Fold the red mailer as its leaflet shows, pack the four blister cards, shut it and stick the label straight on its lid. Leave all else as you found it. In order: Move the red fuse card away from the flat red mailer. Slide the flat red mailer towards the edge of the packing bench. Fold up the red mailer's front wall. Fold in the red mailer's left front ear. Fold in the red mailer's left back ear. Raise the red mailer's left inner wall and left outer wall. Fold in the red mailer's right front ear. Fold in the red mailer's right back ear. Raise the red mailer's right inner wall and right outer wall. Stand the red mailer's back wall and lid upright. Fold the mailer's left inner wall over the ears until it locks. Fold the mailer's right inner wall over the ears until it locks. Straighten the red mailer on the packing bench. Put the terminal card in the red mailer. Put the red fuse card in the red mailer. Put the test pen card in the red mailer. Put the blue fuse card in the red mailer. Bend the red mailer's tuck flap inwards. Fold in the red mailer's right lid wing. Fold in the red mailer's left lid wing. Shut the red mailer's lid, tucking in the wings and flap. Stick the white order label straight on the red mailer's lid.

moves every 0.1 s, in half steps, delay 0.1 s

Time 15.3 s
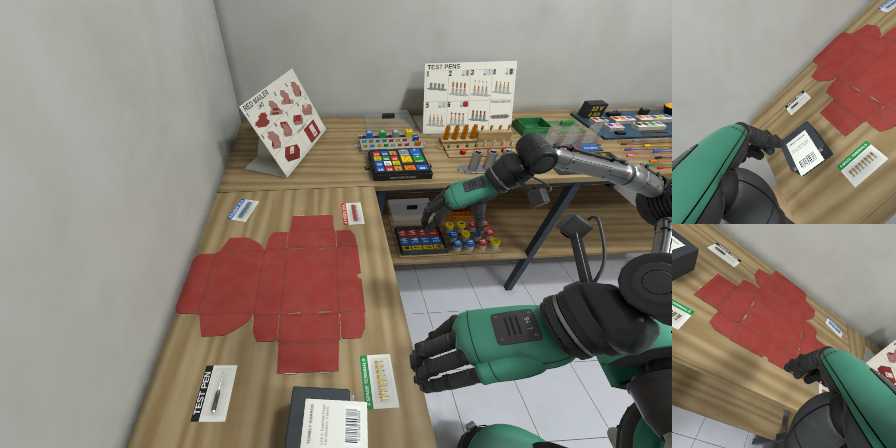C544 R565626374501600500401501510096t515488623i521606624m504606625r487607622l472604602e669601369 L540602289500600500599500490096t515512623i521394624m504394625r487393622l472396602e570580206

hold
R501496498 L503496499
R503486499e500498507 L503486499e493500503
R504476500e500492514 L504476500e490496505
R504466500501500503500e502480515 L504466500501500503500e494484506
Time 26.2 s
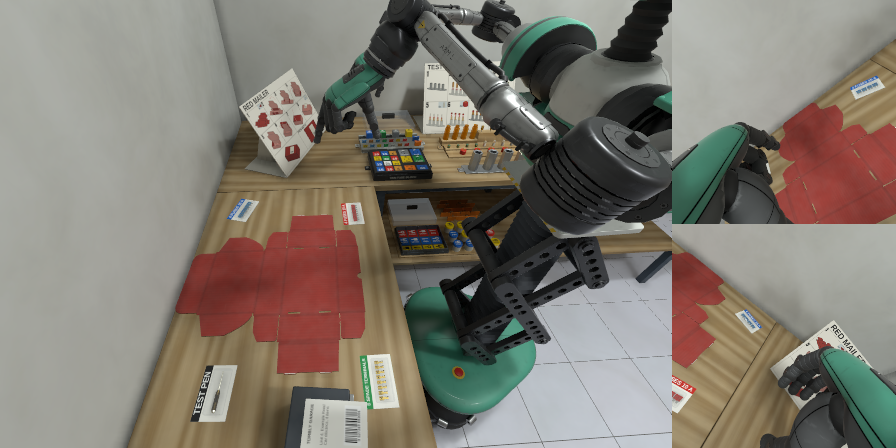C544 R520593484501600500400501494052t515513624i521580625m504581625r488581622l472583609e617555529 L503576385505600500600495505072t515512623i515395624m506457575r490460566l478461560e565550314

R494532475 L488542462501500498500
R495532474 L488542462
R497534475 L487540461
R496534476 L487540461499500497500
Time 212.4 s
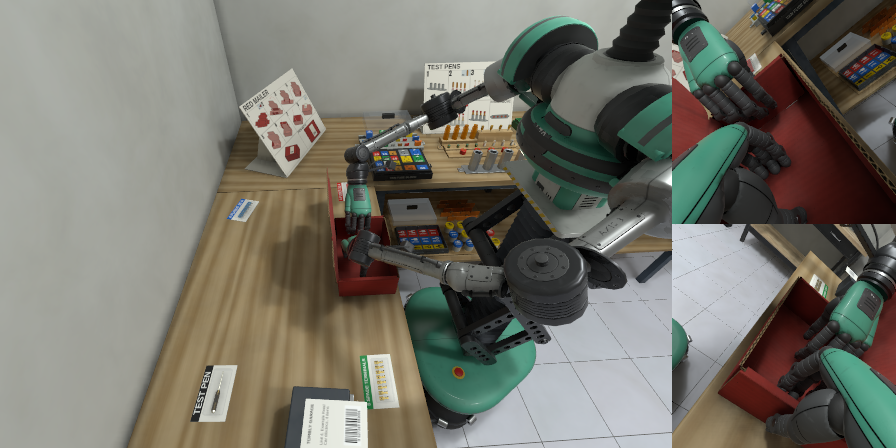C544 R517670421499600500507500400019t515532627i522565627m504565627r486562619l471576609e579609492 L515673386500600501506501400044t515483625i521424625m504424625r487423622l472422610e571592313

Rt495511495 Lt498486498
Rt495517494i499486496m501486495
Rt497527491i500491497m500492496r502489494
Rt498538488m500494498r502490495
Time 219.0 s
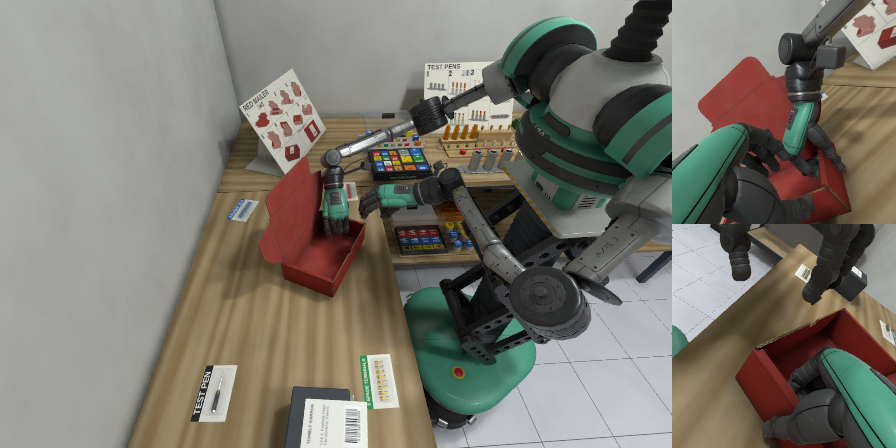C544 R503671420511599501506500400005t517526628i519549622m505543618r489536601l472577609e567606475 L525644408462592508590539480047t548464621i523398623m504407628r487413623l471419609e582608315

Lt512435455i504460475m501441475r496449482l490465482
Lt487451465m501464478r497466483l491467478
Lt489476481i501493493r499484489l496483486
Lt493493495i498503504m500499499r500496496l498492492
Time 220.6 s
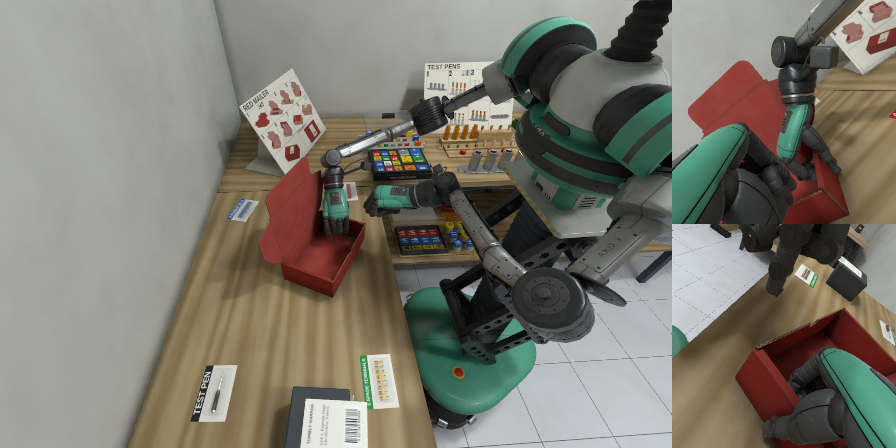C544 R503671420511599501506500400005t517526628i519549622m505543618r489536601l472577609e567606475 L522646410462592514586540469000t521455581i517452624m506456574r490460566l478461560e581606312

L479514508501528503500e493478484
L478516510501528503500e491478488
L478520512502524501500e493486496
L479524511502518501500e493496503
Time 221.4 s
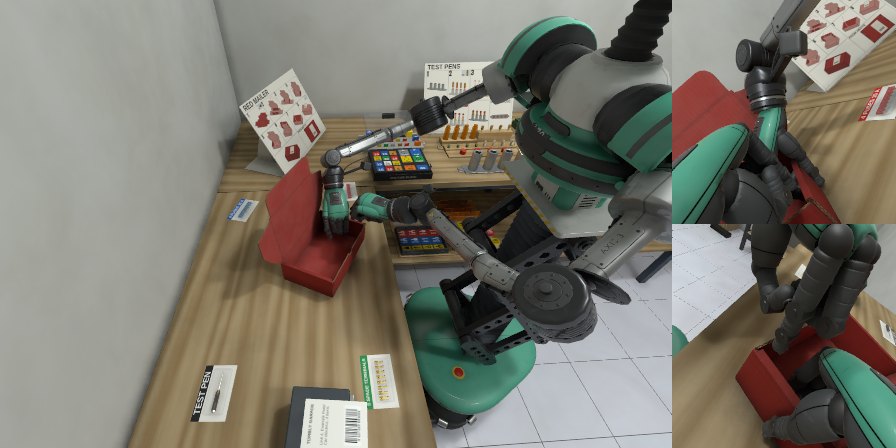C544 R503671420511599501506500400005t517526628i519549622m505543618r489536601l472577609e567605475 L515654414465591524575542449000t521455580i517452624m506456574r490460566l478461560e579603312

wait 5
L500498500
hold
hold
L501506503
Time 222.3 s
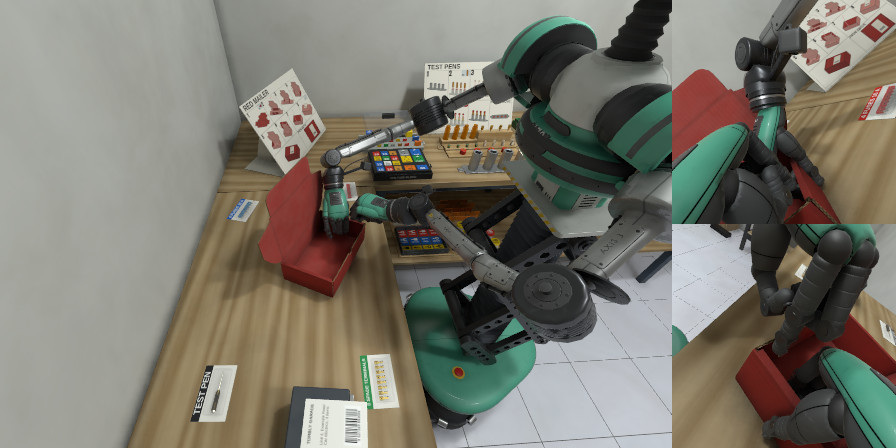C544 R503671420511599501506500400005t517526628i519549622m505543618r489536601l472577609e567605475 L515654414465591524575542449000t521455580i517452624m506456574r490460566l478461560e579603312

L501514506
L501518506
R500504500 L499516502
L500516500
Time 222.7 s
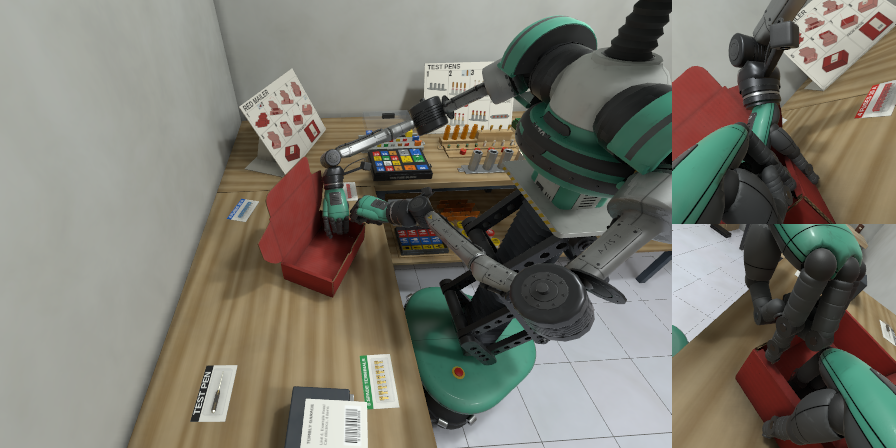C544 R503671420511599501506500400005t517526628i519549622m505543618r489536601l472577609e567605475 L515657415465590524575543449000t521455580i517453624m506456574r490460566l478461560e580605313

R500506500 L501520498
L501526498
R500506500500500500500 L498532499
L498534499
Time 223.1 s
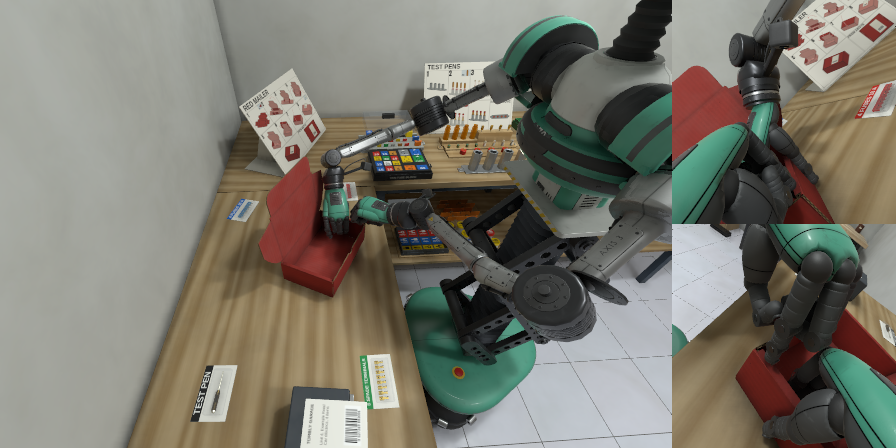C544 R503671420510599501506500400005t517526628i519549622m505543618r489536601l472577609e567605475 L515657415464590525574544449000t521455580i517452624m506456574r490460566l478461560e581606313

hold
hold
hold
Rt499512495i500504502m500499500r501506508
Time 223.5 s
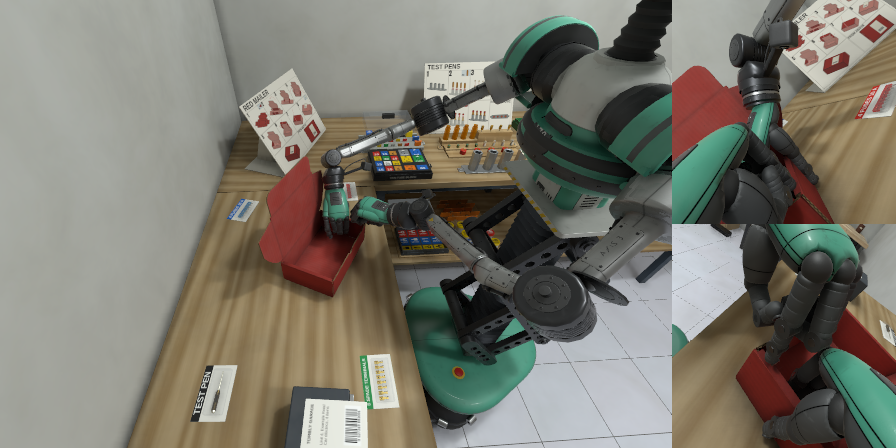C544 R503671420510599501506500400005t517526628i519549622m505543618r489536601l472577609e567605475 L515657415463590525574545449000t521455580i517452625m506456574r490460566l478461560e581606313

Rt497511495i499506503m500499500r501508509
Rt495510494m500500499r502511510
Rt497520489m501498498r501505505
R497502498t500530486i500499499m501496497r500499500
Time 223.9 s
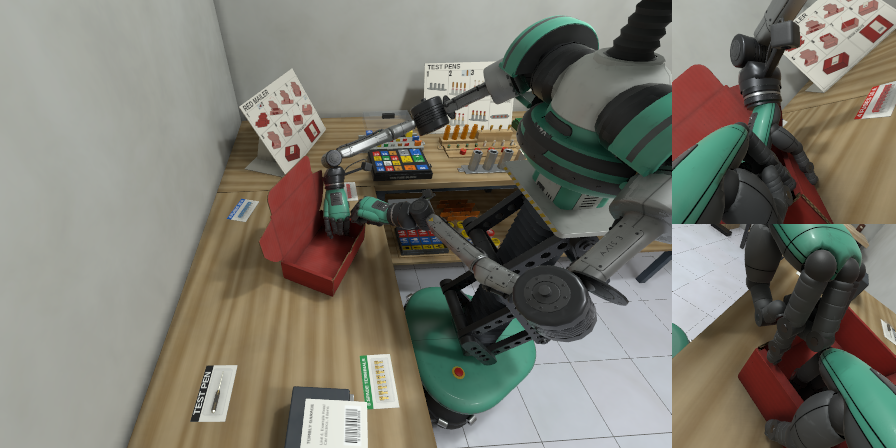C544 R504672421510599501506501400007t515528624i518555625m504545619r490544611l472577609e568606475 L515657415463590525574545449000t521455580i517452625m506456574r490460566l478461560e581606313

Rt501535486i501497499m501494497r500497498
hold
Ri501496498m500493497r500498498
Ri500492497m502489495
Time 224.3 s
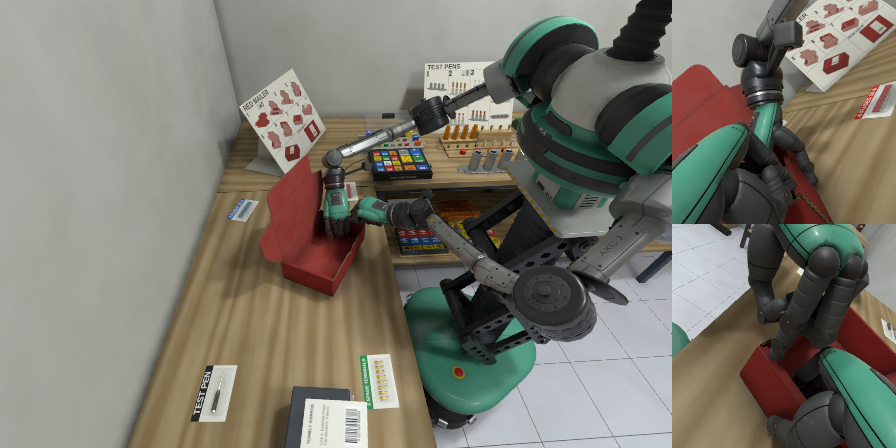C544 R504672421510599501506501400005t516532624i519555625m504547620r490541609l472577609e568606475 L515657415463590525574545449000t521455580i517452624m506456574r490460566l478461560e581606313

Ri500489495m503488493r500499497
Ri501487494m503487493r500498495
Ri502485493m504487491
Rt499510497i502487496m503490493r499504504
Rt499493500i501490498m502493493r499508508
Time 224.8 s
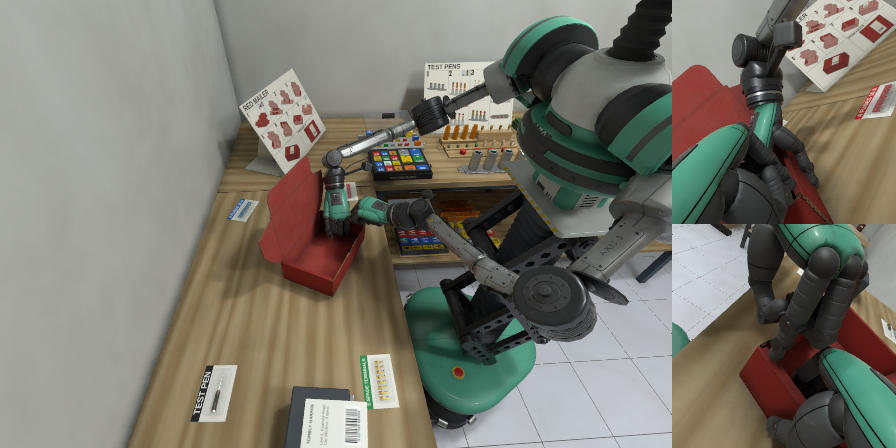C544 R504672421510599501506501400004t516531624i520553624m503545620r490540605l472577609e568606475 L515657415463590525574545449000t521455580i517452625m506456574r490460566l478461560e581606313

Rt498491499i501491498m501497495r499507507
Rt497493498i502495499m501502497r499503505
Rt498498498i502500500m500509502r500500501
Rt499505499i500505501m499509505r500499500
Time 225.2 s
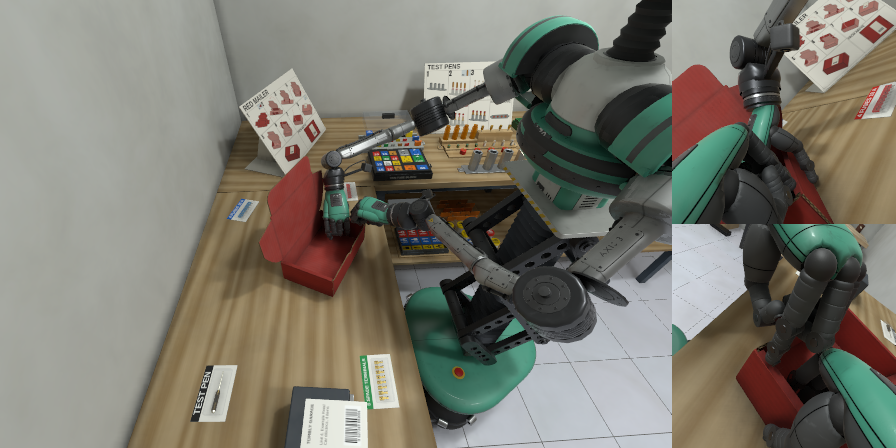C544 R504672419510599501506500400011t515521623i523549625m505543615r488547614l472577609e567606475 L515657415464590526574545449000t521455580i517452625m506456574r490460566l478461560e581606313

Rt501512500i498509501m500504504
Rt501512501i498509501m500499502r500499500
Rt502514501i497507500
Rt503515500i499499500
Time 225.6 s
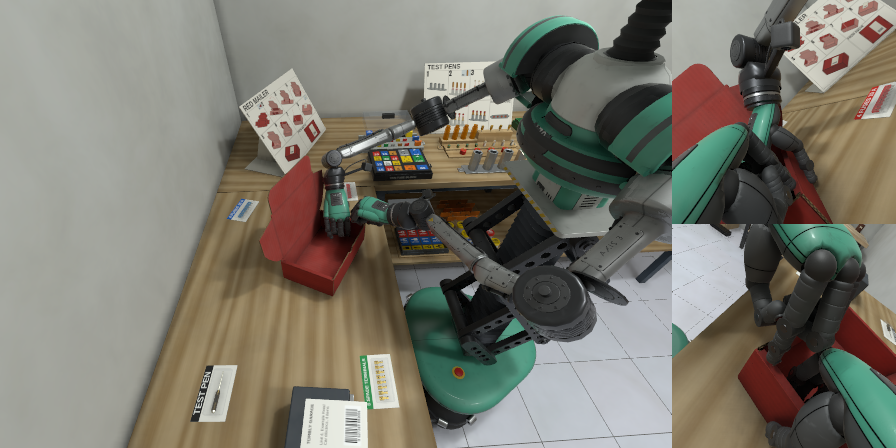C544 R504672421510599501506500400012t515527624i521559626m505549620r488546614l472577609e568606475 L515657415463590526574545449000t521455580i517452625m506456574r490460566l478461560e581606314

Rt503515498i500496500
Rt502513495i501495499
Rt499502497
Rt498493498i500496499
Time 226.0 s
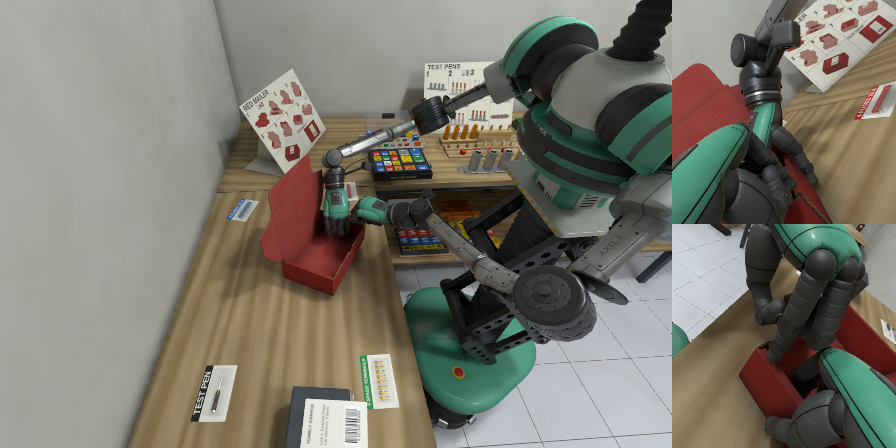C544 R504672421510599501506501400007t517531625i521556626m505549620r488545614l472577609e568606475 L515657415463590525574545449000t521455580i517452625m506456574r490460566l478461560e581606314

Rt497490497i500495499
Ri500494499 L496532495
Rt499500497i500496500 L497534493i500501499
Rt500504500i500499500 L495536492
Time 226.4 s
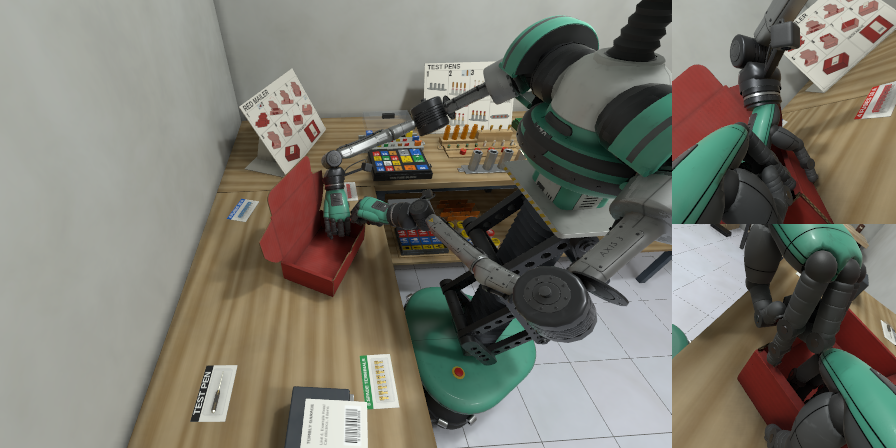C544 R504672420510599501506500400014t514521622i521552625m505548620r488545614l472577609e567606475 L515657415464589526574545449000t521455580i517452625m506456574r490460566l478461560e581606313

Rt501506502i500501500 Li501502499
Rt501507503i500503500 Li500498500
Rt502510503i499505500 Li501504499
Rt502514501i499506500 Li500499500
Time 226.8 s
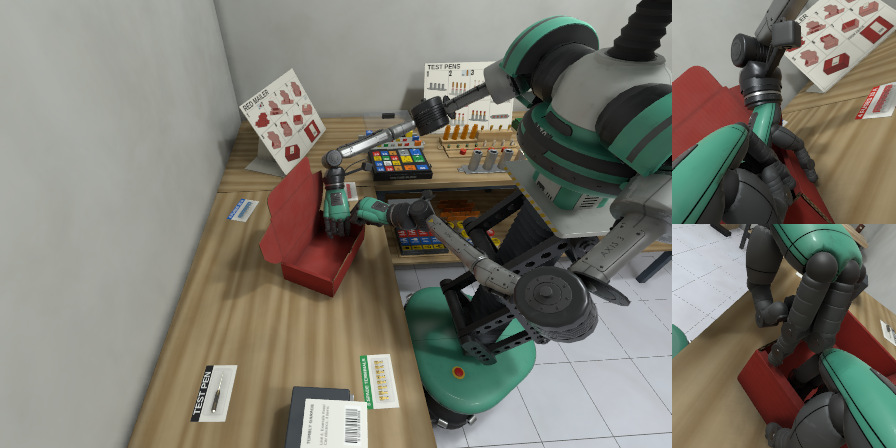C544 R504672420510599501506500400011t515526624i521554625m505548620r488545614l472577609e568606475 L515657414463589526574545449000t521455580i517451624m506456574r490460566l478461560e581606313

Rt502515499i500502500 Li501506498
Rt499496500i500507500m499511506r499514507 Li501507497
Rt498484498m499516507 Li501509497
Rt498485497i500505500m499517507r499512506 Li500504499
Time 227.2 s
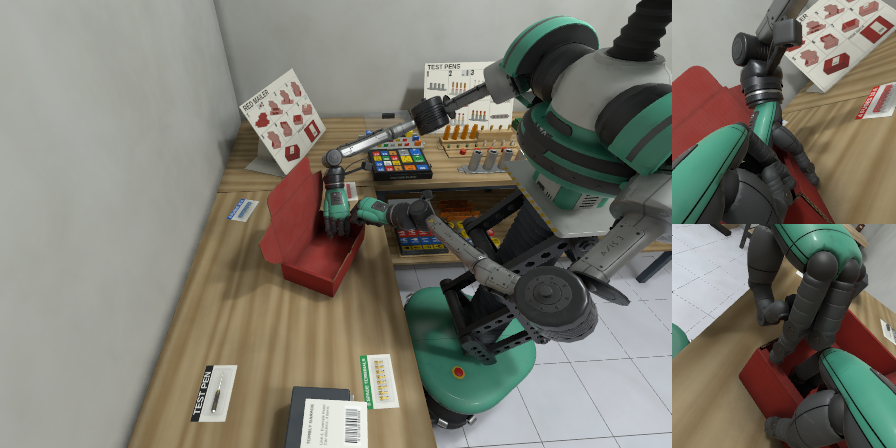C544 R504672421510599501506500400015t516528626i521560625m504554623r488552618l472577609e568606475 L515657415463589526574545449000t521455580i517452624m506456574r490460566l478461560e581606313

Rt498488497m500505501 Li502510496
Rt499498499m500497499 Li502509496
Rt500503501 Li502510495
Rt500506501
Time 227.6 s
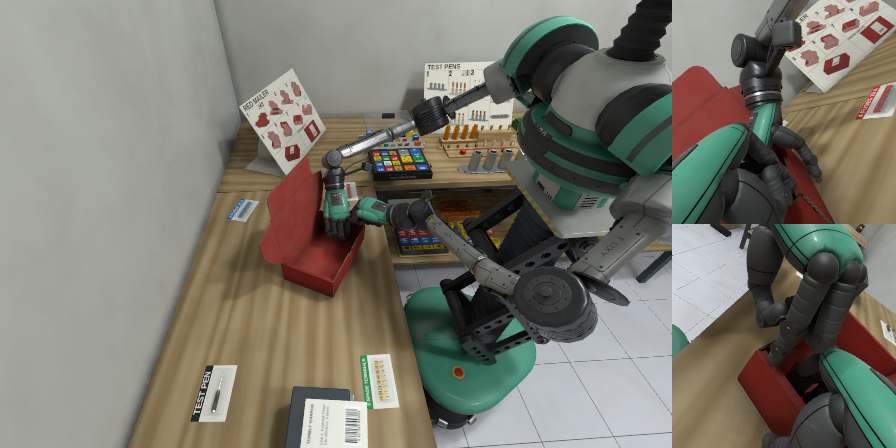C544 R504672420510599501506500400033t514515623i521564625m504562626r487560621l472577609e568606475 L514657415463589526574545449000t521455580i518452624m506456574r490460566l478461560e581606313

Li501509496
Rt500503500 L500538493i501508497
Li502513495
Li502510496
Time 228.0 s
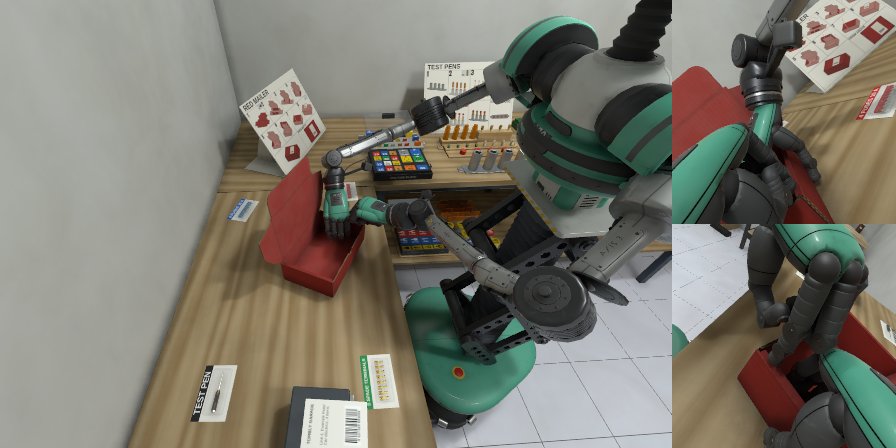C544 R504672420510599501506500400027t514520624i521564625m504560626r487560621l472577609e568606475 L514657415463589526574545449000t521455580i517453624m506456574r490460566l478461560e581606313

Rt500501500 Li502512494
hold
hold
L503530495i501510495
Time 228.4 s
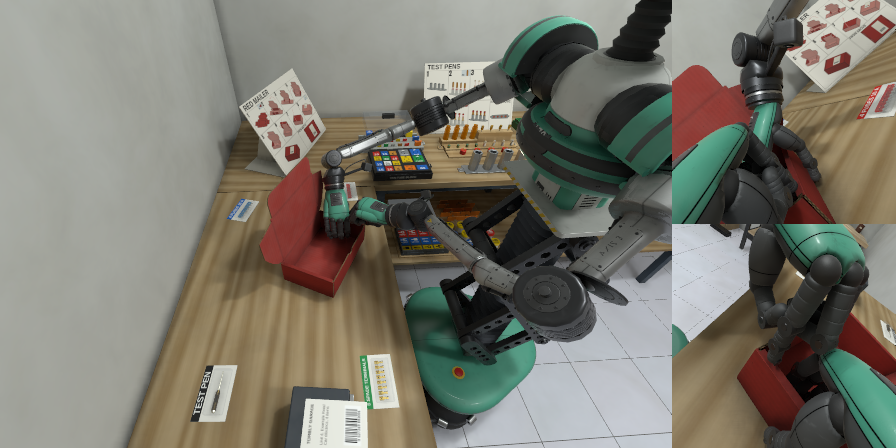C544 R504672420510599501506500400026t514521624i521564625m504560626r487560621l472577609e568606475 L514657415463589526574545450000t521456580i519455623m506456574r490460566l478461560e581606313

L505524496
L503516495i501509496
L503510495i501508497
L502502497i501507497
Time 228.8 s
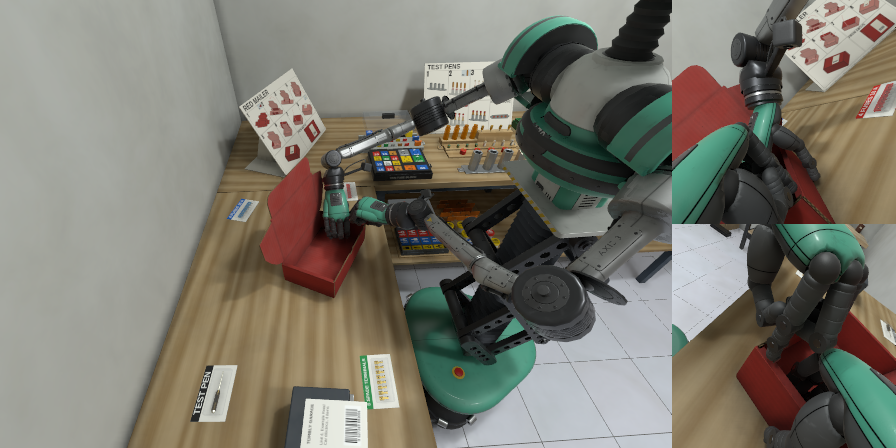C544 R503672420510599501506500400026t514521624i521564625m504560626r487560621l472577609e568606475 L514657415464590525574544449000t521457580i518456623m506456574r490460566l478461560e581605313

L502496497i501506497e493490496
L501488491i501507497e494486491
L498482487i500503499e496484488
L496478488i499497501
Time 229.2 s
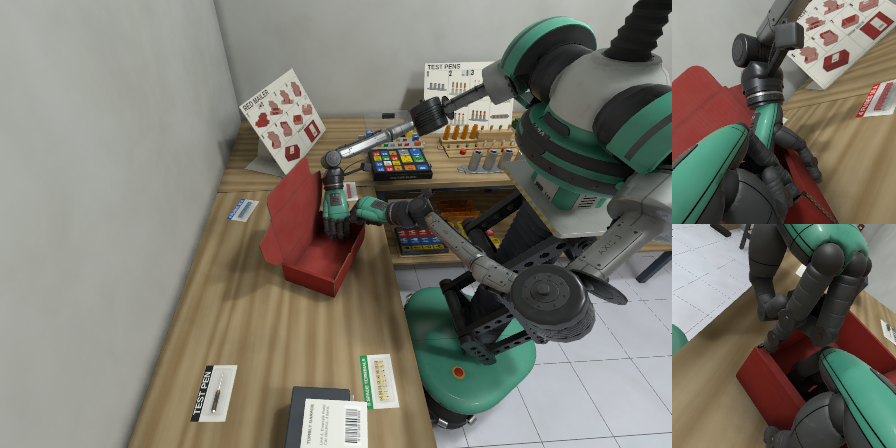C544 R503672420511599501506500400026t514521624i521564625m504560626r487560621l472577609e568606475 L514656413465591524575542449000t521456580i519460621m506456574r490460566l478461560e580603311

L497480489i499494502
L498488492i499495502
Li499495502
Li500498501
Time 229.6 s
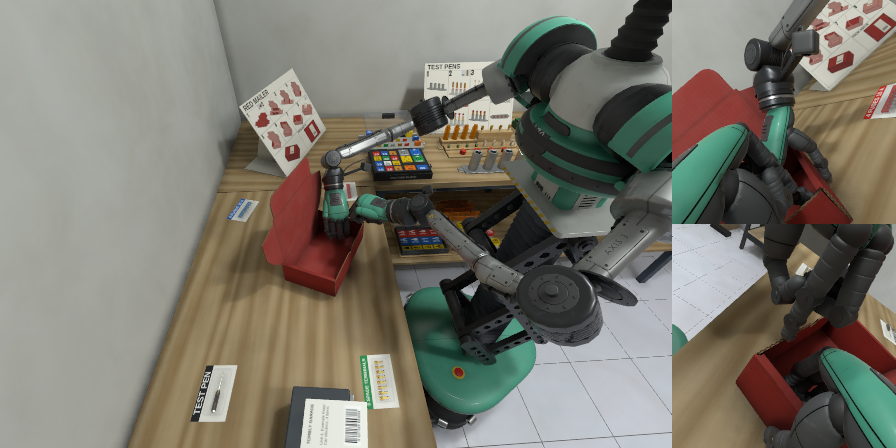C544 R503672420510599501506500400026t514521624i521564625m504560626r487560621l472577609e568606475 L514652411465591524575542449000t521456580i518454624m506456574r490460566l478461560e579601310

Li500499500
Rt501504500i500497500m500496500r500497500l501497500 L498498496499498497500
Rt501507500i500495500m500494500r500495500l501495500 L483496478495492490500
R501500503i500495500m500494500 L465494457488486481500i499500500
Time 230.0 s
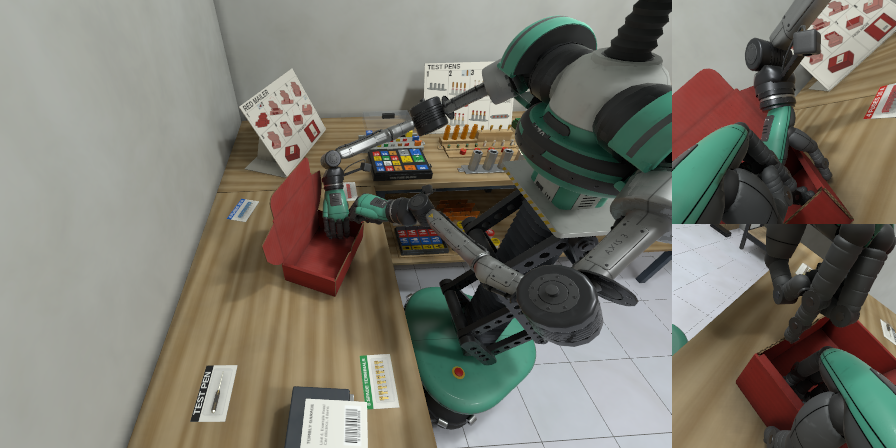C544 R503672420510599501506500400023t515522624i521562626m504558626r487558622l472575609e568606475 L513652410466591523576541450000t521456580i517453624m506456574r490460566l478461560e578599309

Rt501500500i500494500m500494499r500495500l500495500 L457494445486482477500i500499501
R500498504t500497500i500494500m500495499r500495500l500495500 L456496438486482477500
Rt500497500i500494500l500495500 L457500429491484485500
R501498503t500502500i500495500m501500500l500495500 L455504420495488492500e502472473
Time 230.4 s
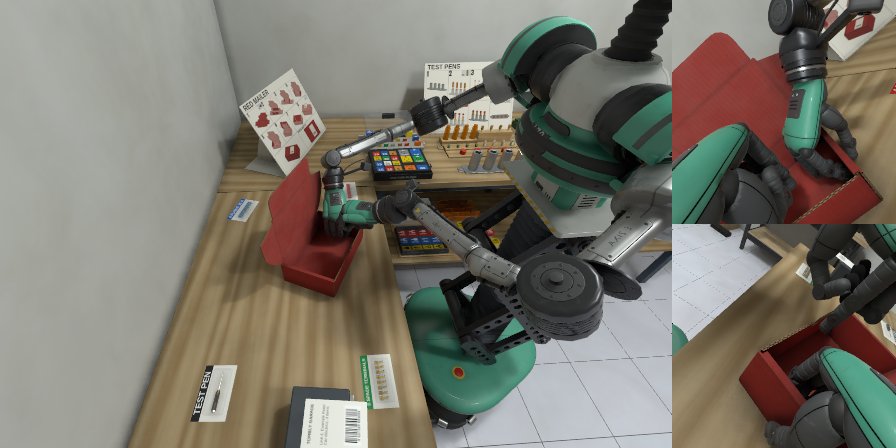C544 R503672421510599501506500400014t515524624i521555626m504551625r487552622l472569609e568606476 L505651397479597510587523457000t521456580i517452625m506456574r490460566l478461560e575591307

R501498503t500508499i500498499m501499500l500491500 L457506417498490496500e509476470
R500498504t501512498i500496498m500498499r500496500l500486500 L461512419498492499500e514486473
Rl501485500 L475540438500494500500e516506486
R501498503t500509498i500493497m500497499 L492564460e514524497
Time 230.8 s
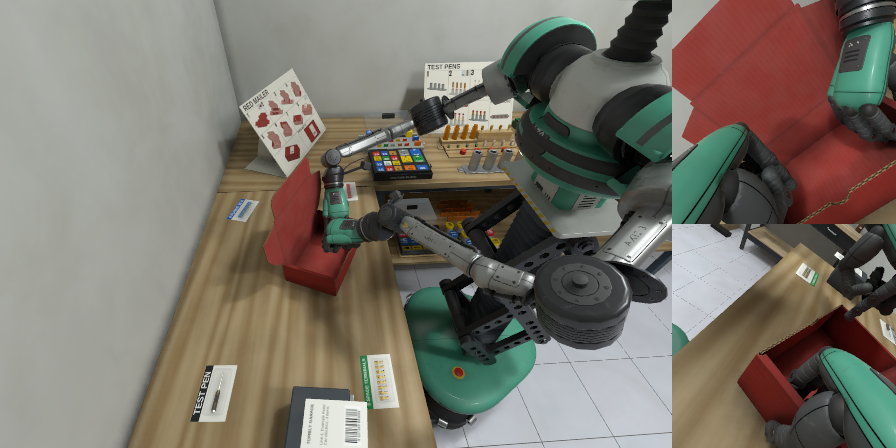C544 R503672421510599501506500400008t516529624i521554626m504549625r487549622l471557610e568605476 L496654380481598508591521463000t521456580i518453624m506456574r490460566l478461560e577589302

Rt500507499 L516550477e519522493
Ri499492497 L535518486500498500500e523512482
L540500492499496502500e525506478
L544502497500494500500e523508482
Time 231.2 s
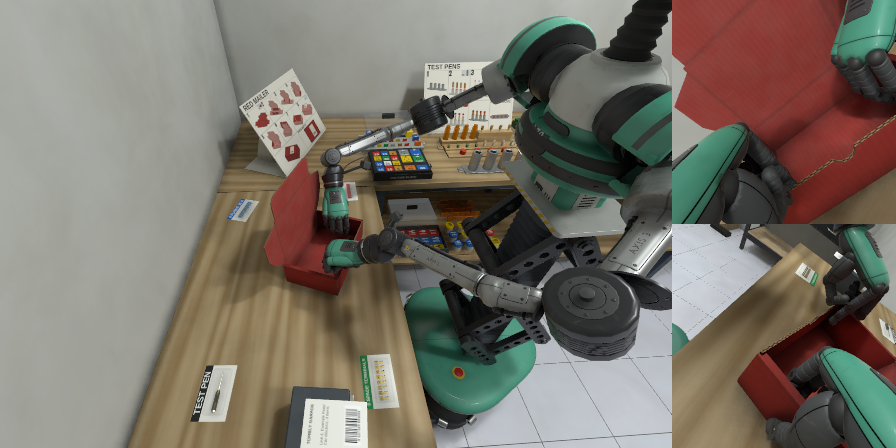C544 R503671422511599501506500400007t515529624i521553625m504548624r487547621l473549609e568606476 L500662375481598508591521465000t521456580i518453624m506456574r490460566l478461560e582592299

Rt500509498i500492498m500497500 L543498499500494500500e522506483
L542500500500494500500e521506485
L543502503500494500500
L541500506500496500500
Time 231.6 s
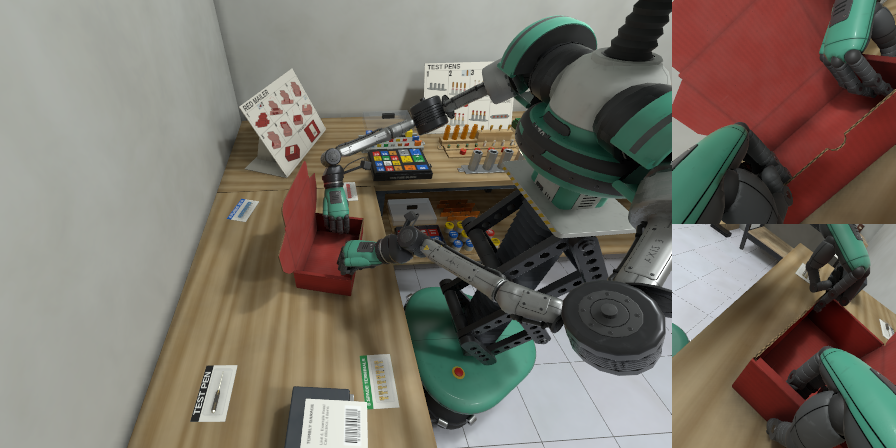C544 R503671422511599501506500400006t514529624i522551626m504548626r487547621l473549609e568605476 L509662375480598507593521469000t521456580i518453624m506456574r490460566l478461560e587594296

Rt502510498i499495498m501496498 L536500506500496500500
L529500506500496500500
Rt503510498i499497499m500495497r501498499 L522500507
L514494504500498500500i499500500
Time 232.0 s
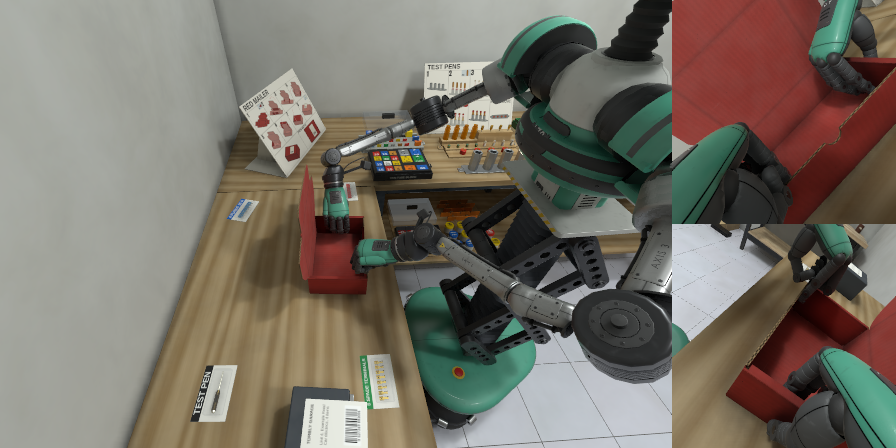C544 R503671422510599501506500400006t514528625i521550625m505548626r487548622l473549609e568605476 L517662376480598506594521472000t521456580i518452625m506456574r490460566l478461560e589595295

L500474500
L487450494
Rt504511497i500499499r500498499 L489438488
L495440485e498464480
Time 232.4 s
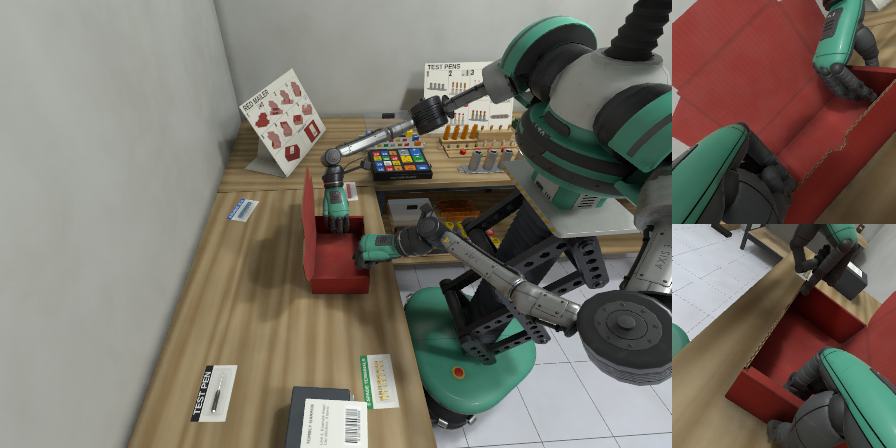C544 R503671422511599501506500400006t514528625i521550625m503548625r488547622l473549609e568605476 L516655375480598506594521473000t521456580i517452625m506456574r490460566l478461560e589592293

R500500500 L499462490
hold
L500498500
hold
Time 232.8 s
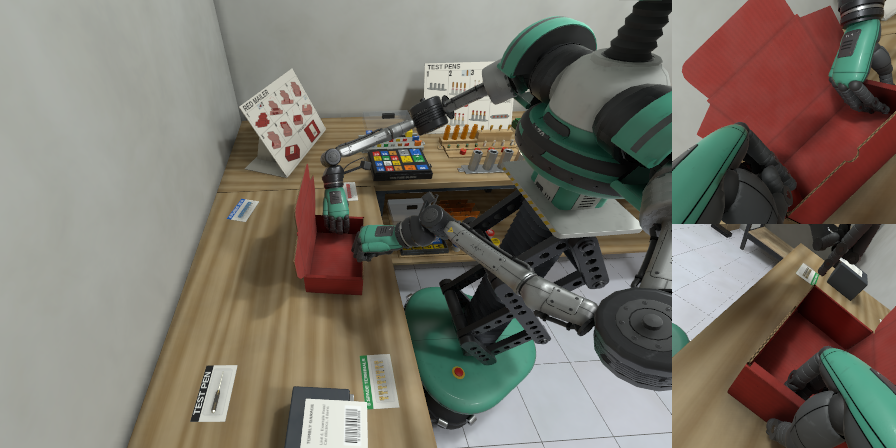C544 R503672422510599501506500400006t515529624i521551625m503548625r487547621l473549609e568606476 L516649374480598506594521472000t521456580i517452625m506456574r490460566l478461560e589588291

Ri500496499m501494497
hold
R502498501
R504498500
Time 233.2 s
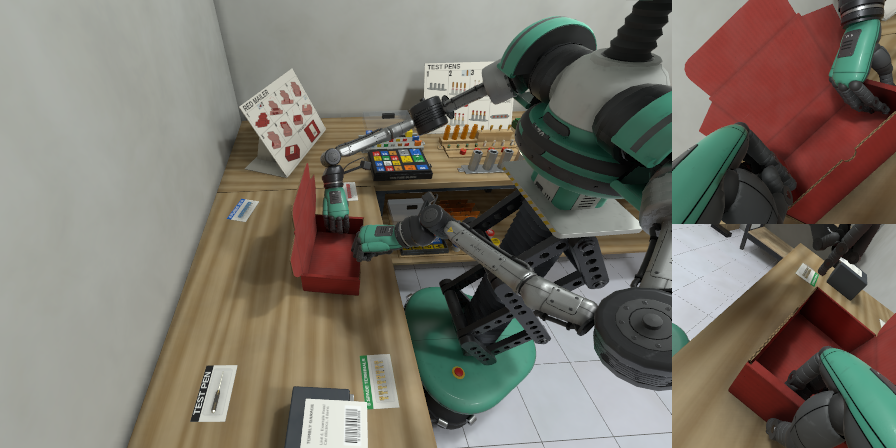C544 R503672422510599501506500400005t515529624i521551625m503547625r487546621l473549609e568606476 L516648374480598506594521472000t521456580i517452625m506456574r490460566l478461560e589588291

hold
hold
R500500500
hold
R500498500499498502500 L499502497
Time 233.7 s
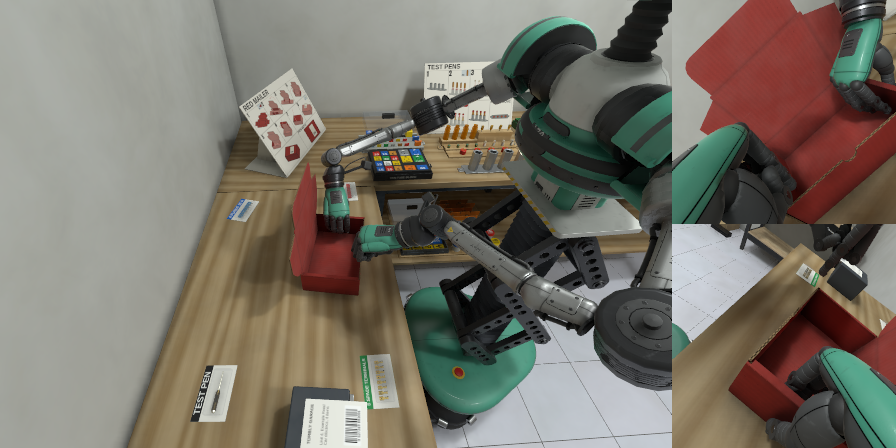C544 R504672422511599501506500400005t516529624i521551625m503547625r487546621l473549609e568606477 L516649374480598506594521472000t521456580i517452625m506456574r490460566l478461560e589588291

R501498498500494504500 L496504491501500503500
R503500499501492506500 L495508485501502506500
R504500498501490506500 L493508484502502508500
R504498498501490506500 L493508484502502508500
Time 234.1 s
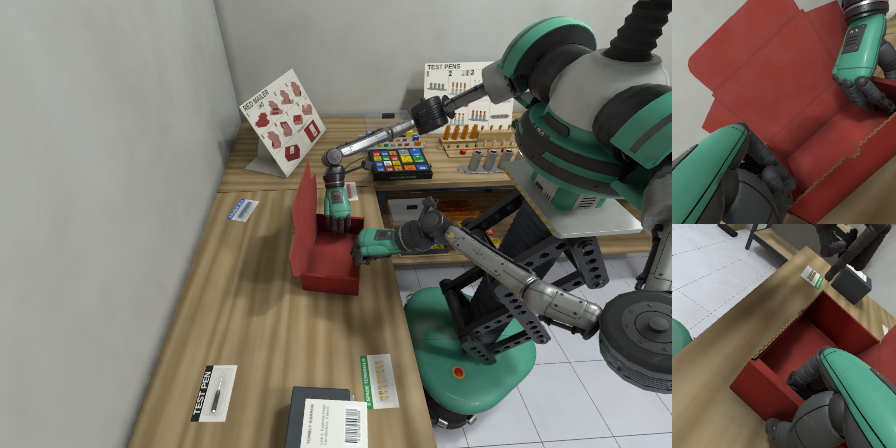C544 R504672422507600501512501401005t516529624i522551625m503547625r488546621l473549609e568606477 L515650371476597507593525472000t521456580i517452625m506456574r490460566l478461560e591589290

R503498499501490506500 L493508484503502507500
R503500499500490504500 L493508484503502507500
R501500498499490506500 L493508484502502508500
R502498497499492506500t500510498m501497498 L494506487503502507500
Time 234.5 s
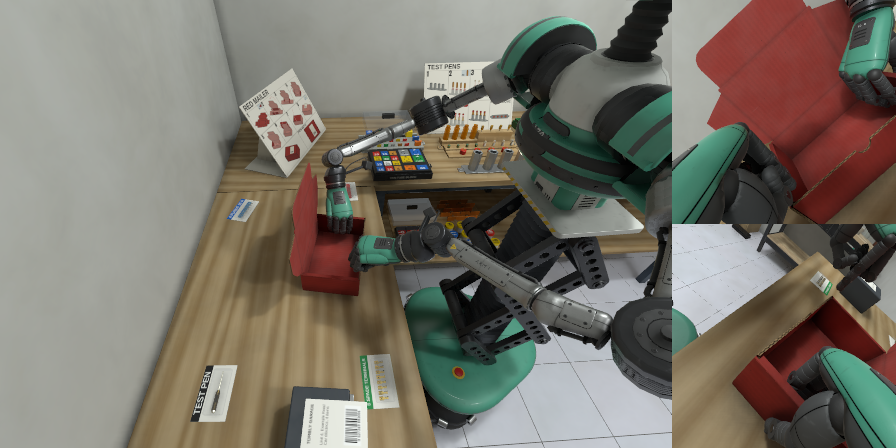C544 R504672421503600502519501402005t517529625i522551626m503546625r488546621l473549609e568606477 L513652368471595509591530471000t521456580i517452625m506456574r490460566l478461560e594589288

R503498499500494504500 L495504490503502507500
R503500499501494503500 L496506491
R503500499501494503500e496494502 L498504492501500503500
Rt498510497 L498502496
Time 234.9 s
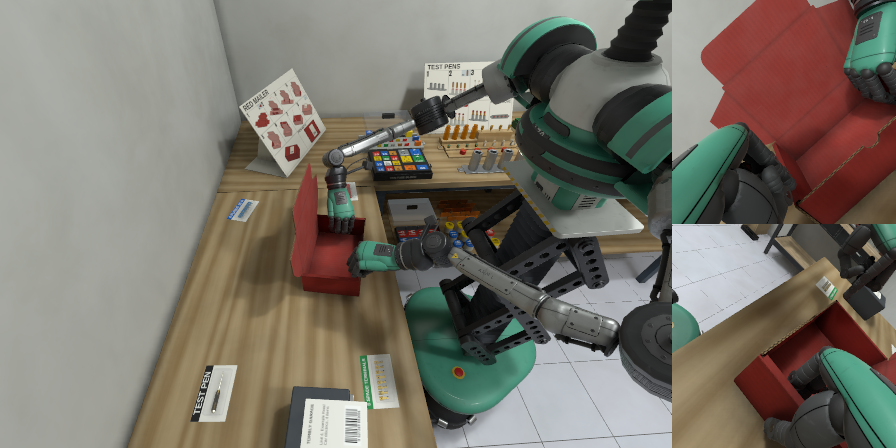C544 R505672421500600502524502403005t517529625i522551626m504546624r488546621l473549609e568606478 L512653366468594511589534470000t521456580i517452625m506456574r490460566l478461560e596590287

hold
hold
hold
L475500499500506500500
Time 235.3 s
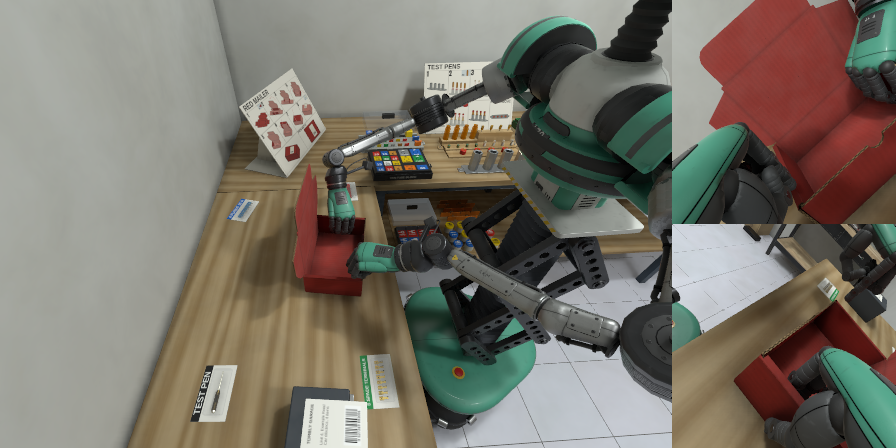C544 R505672421500600502524502403005t517529625i522551626m504546625r488546621l473549609e568605478 L512653366468594511589534470000t521456580i517452625m506456574r490460566l478461560e596590287

L449502499500514500500
L440510498500514500500
L448520501500510500500
L471522501
